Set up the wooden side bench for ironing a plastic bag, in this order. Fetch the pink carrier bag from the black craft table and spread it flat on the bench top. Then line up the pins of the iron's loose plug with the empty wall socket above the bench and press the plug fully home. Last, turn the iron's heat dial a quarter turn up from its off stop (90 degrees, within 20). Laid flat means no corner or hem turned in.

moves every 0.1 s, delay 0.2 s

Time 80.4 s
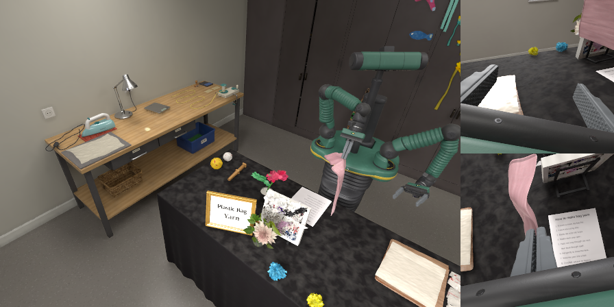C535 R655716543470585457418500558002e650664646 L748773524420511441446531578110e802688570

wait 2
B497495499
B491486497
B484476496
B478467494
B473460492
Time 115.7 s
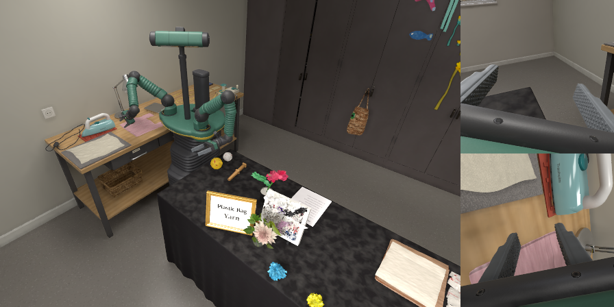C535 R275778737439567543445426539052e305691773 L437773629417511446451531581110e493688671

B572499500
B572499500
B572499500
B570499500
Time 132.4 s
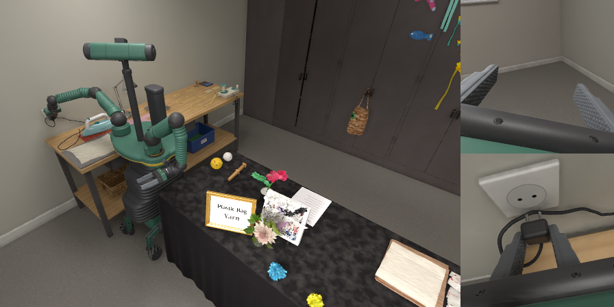C535 R137767744450576541563500577035e247707734 L370773550417511445451531581110e426688591

R501488500
hold
R500496500
hold
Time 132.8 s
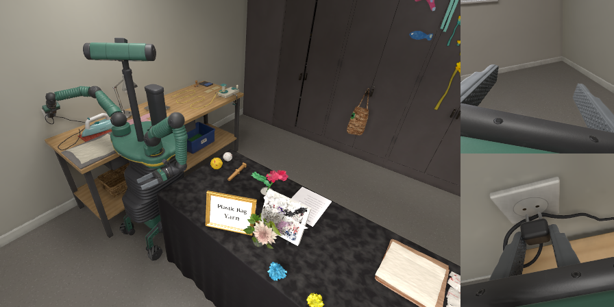C535 R137761744450576541563500578035e247705733 L370773550417511445451531581110e426688591

hold
hold
hold
R499498501
R497498503
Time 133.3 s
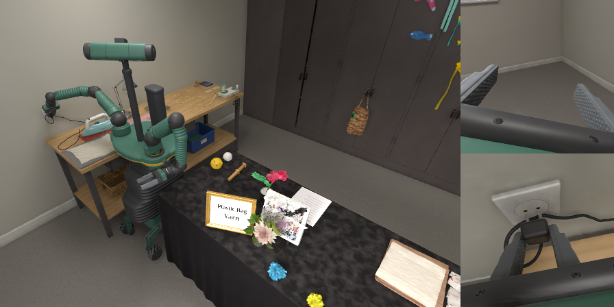C535 R137761744450576541563500578035e247705733 L370773550417511445451531581110e426688591

R497498503
R497498503
R498498503
R497499503
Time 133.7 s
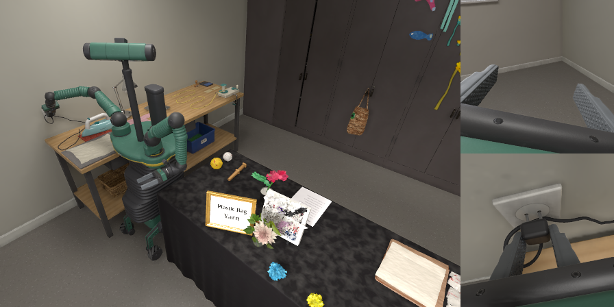C535 R135761745450576541563500578035e246706732 L370773550417511446451531581110e426688591

R497499503
R498499503
hold
hold
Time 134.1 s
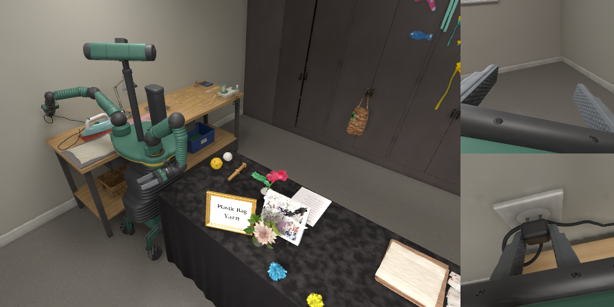C535 R134761746450576541563500578035e245707732 L370773549417511446451531581110e427688591

R497499504
R495500505
R494500506
R494500506
R494500506
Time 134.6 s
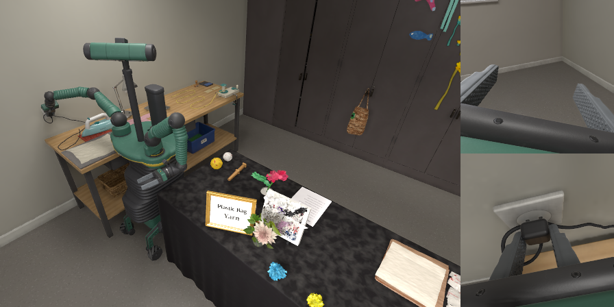C535 R133761747450576541563500577035e244708731 L370773549417511446451531581110e427688591

R492500507
R491500509
R489500510
R488501511
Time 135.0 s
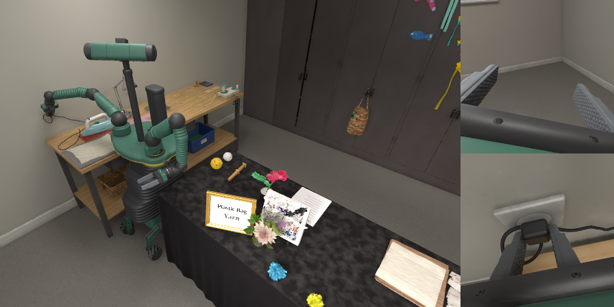C535 R133761747451577541563500577035e243710730 L371774549417511446451530581110e427688591

R487501512
R486501512
R486502512
R487502512
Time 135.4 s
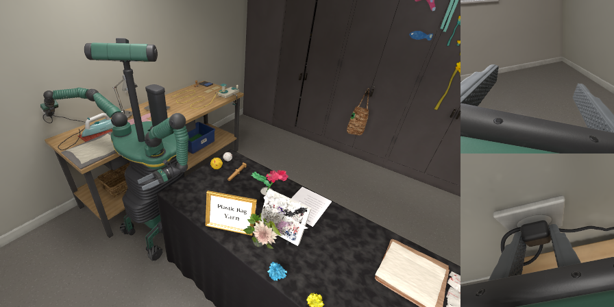C535 R132761748451577540563500577036e241711729 L371774549417511446451530581110e426688592

R486503512
hold
hold
hold
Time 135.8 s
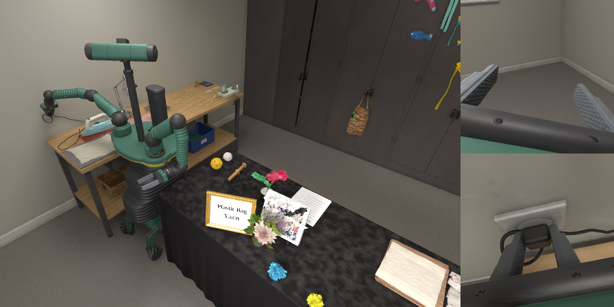C535 R132761748451578540563499578035e240712729 L372774549417511446451530581110e426688592

R490502509
R494502506
R498501503
R501501500
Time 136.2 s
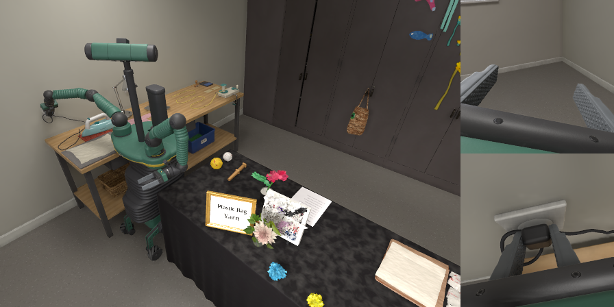C535 R132761748450577540563500578035e241711730 L371774549417511446451531581110e426687592

R504501498
R506501496
R508501495
R508501494
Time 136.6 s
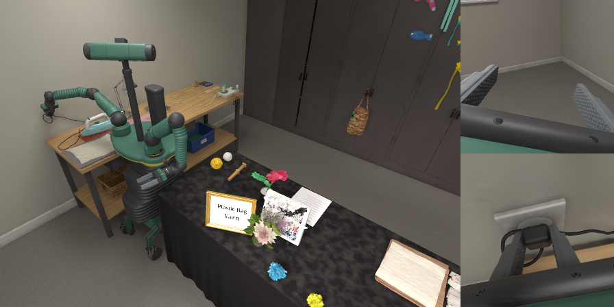C535 R132761747449575542563500578035e244708732 L370773550417511446451531581110e426688592

R508501494
R508500494
R507498495
R507498496
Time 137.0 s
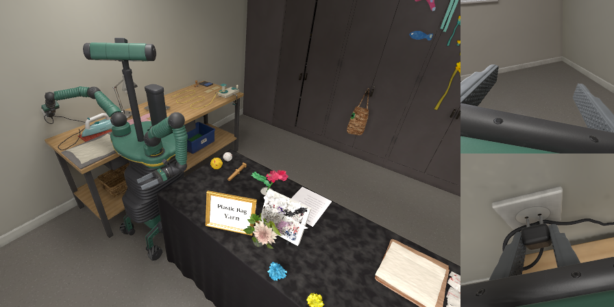C535 R135762745450576541563500578035e246706732 L370773549417511446451531581110e427688591

R505498497
hold
hold
hold
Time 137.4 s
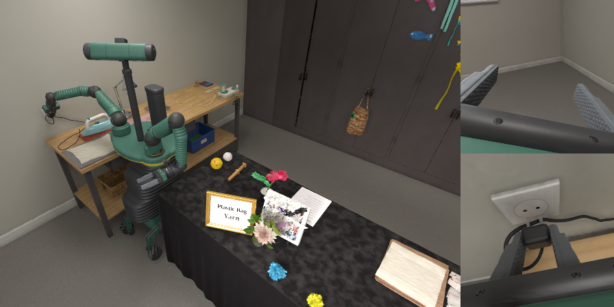C535 R137762744450576541563500577035e247705733 L370773550417511445451531581110e427688591

hold
R499498501
R497497503
R496497503
R497497503
R497497503
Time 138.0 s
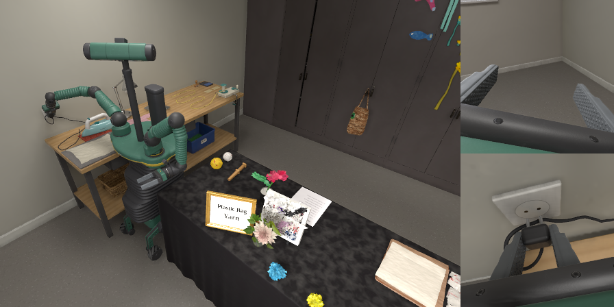C535 R136761745450576541563500577035e246706732 L370773550417511446451531581110e426688591

R497497504
R497498504
R497498504
R496499503
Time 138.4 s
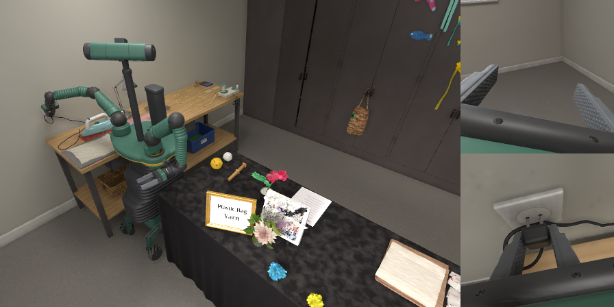C535 R134761746450576541563500577035e245707731 L370773550417511446451531581110e426688591

R496499503
R496499504
R495499505
hold
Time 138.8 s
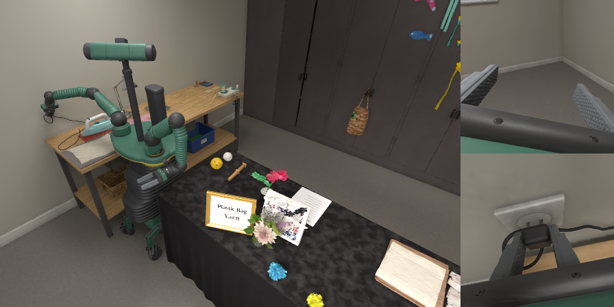C535 R133761747450576541563500577035e244708731 L370773549417511446451531581110e427688591

R497499503
R498499502
hold
hold
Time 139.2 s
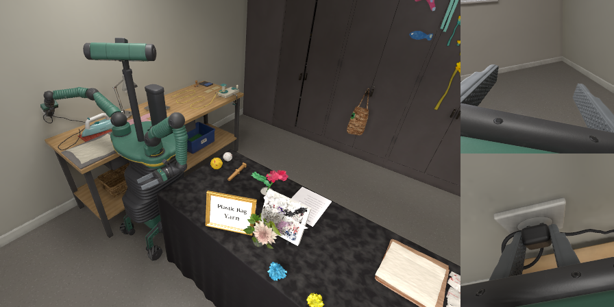C535 R132761748450576541563500577035e243709730 L370773549417511446451531581110e427688591

R500499501500500500500
hold
hold
hold
R500499500
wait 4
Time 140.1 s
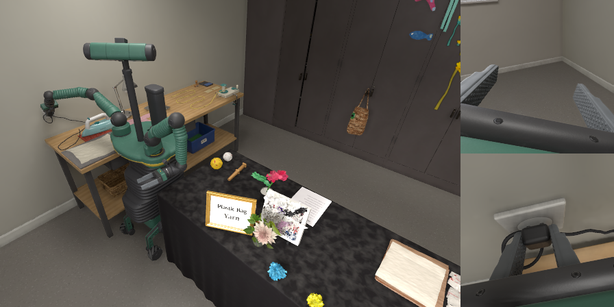C535 R132761748450576541563500577035e243709730 L370773550417511446451531581110e426688591

hold
hold
hold
R500499500500500500510
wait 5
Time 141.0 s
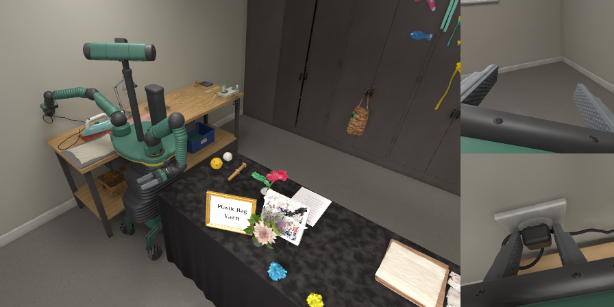C535 R132761748450577541563500577045e243709730 L370773550417511445451531581110e426688591

R500497501
R498496503
R496497504
R497500502
R499503501
R499505501
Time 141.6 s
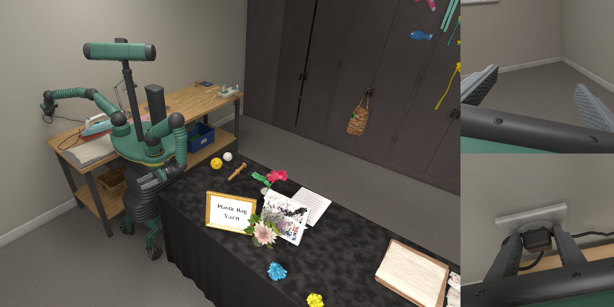C535 R131760748451577541563500577045e242710729 L370773549417511446451531581110e427688591

R499507502
R499507502
R499508502
R499507501
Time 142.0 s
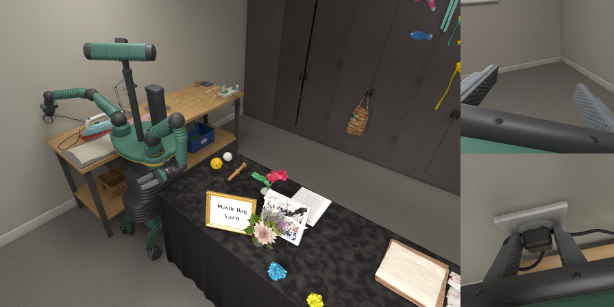C535 R131762748450576541563500577045e242710730 L370773549417511446451531581110e427688591

R499507501500499500500
R498507501
R499508502500500500500
R499508502
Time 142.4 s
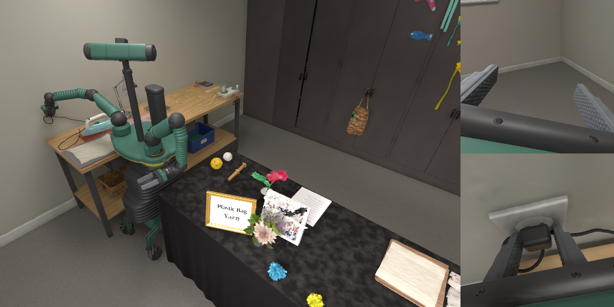C535 R131764748450576541563500578045e242711731 L371773549417511446451531581110e426688591

R499508502
R499507501
R499508501
R498507502
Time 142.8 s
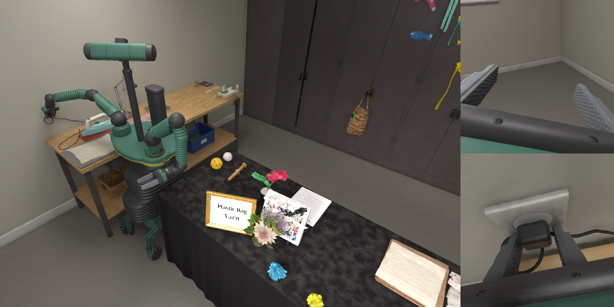C535 R131767749450576541563500578045e242712731 L370773549417511446451531581110e426688591

R499507502
R499508501
R498508501
R499499501
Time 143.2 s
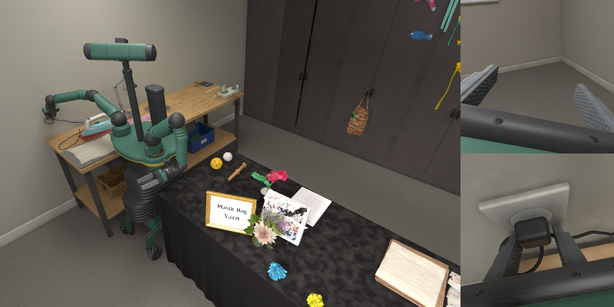C535 R131770749450576541563499578045e242713731 L371773549417511446451531581110e426688591

hold
R499497501
hold
hold
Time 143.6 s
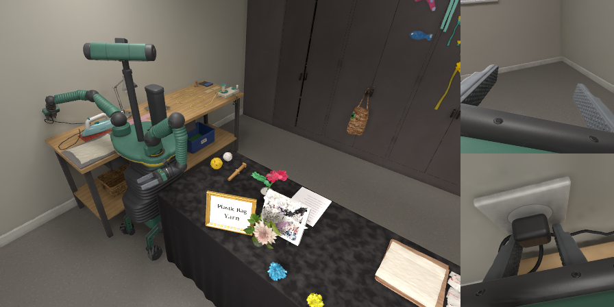C535 R131771749450577541563499577045e242713731 L370773549417511446451531581110e426688591

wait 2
R499499501
R499501501
R499503501
R499504501
R499505501
R499505501
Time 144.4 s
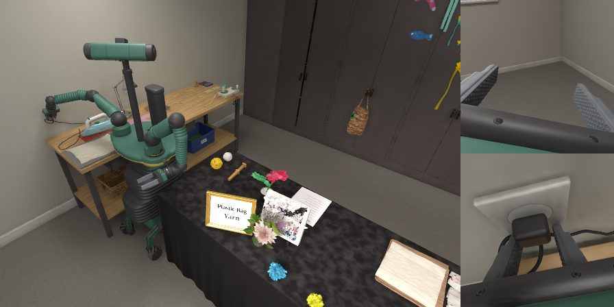C535 R131771749450576541563500577045e242713731 L370773549417511446451531581110e427688591

R499505501
hold
R501498500
hold
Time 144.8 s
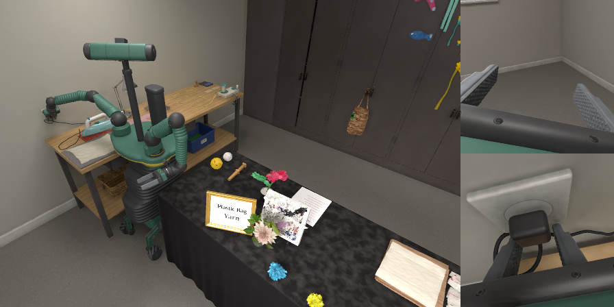C535 R130774749450576541563500578045e241714731 L370773550417511446451531581110e426688591

hold
hold
R501498499
R502497498
R504495498
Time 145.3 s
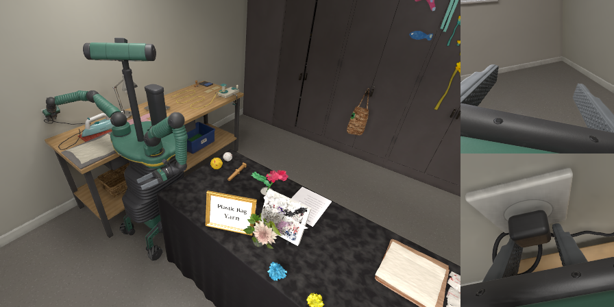C535 R130773749450576541563500578045e242714732 L370773550417511445451531581110e426688591

R505493497
R505490497
R505486497
R504483498
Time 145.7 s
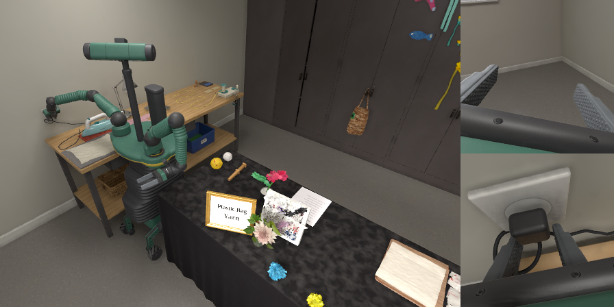C535 R132772748450576541563500578045e243712732 L370773550417511445451531581110e426688591

R503481498
R502482499
R502485499
R502489499
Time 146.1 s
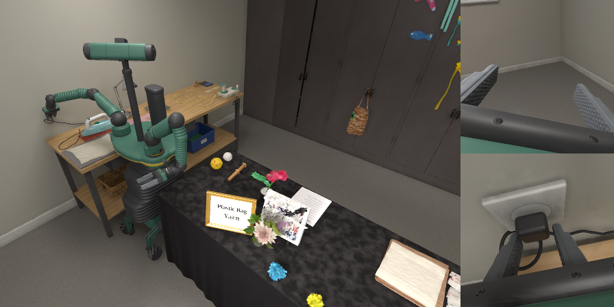C535 R133765747450576541563500578045e244709732 L370773550417511445451531581110e426688591

R501491500
hold
hold
hold
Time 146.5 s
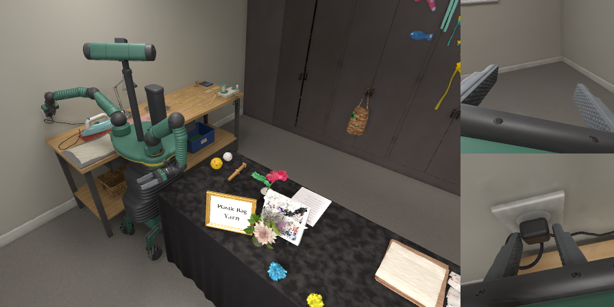C535 R133762747450576541563500578045e244707731 L370773550417511445451531581110e426688591

R501499499500500501460
R501498499500500501460
R501498500500500500460
hold
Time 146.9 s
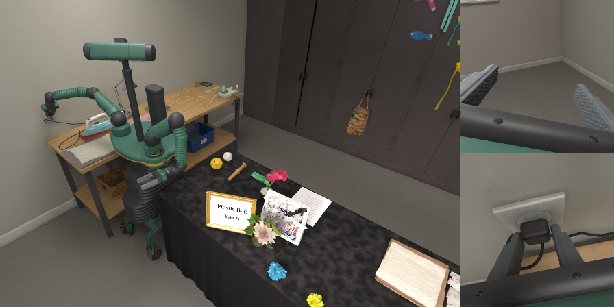C535 R133762747449576541563500578035e245707731 L370773550417511446451531581110e426688591

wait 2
R499498501
R498498502
R497498504
R495498505
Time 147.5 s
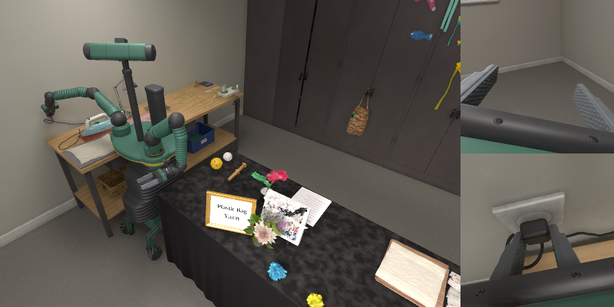C535 R133762747450576541563500578035e244708731 L370773550417511445451531581110e427688591

R494499505
R494499506
R493499507
R492499508
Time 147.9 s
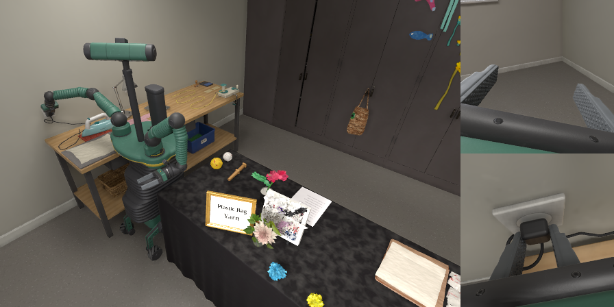C535 R133762747451577541563500577035e243709730 L371774549417511446451531581110e427688591

R491499508
R491500508
R490500509
R489500510
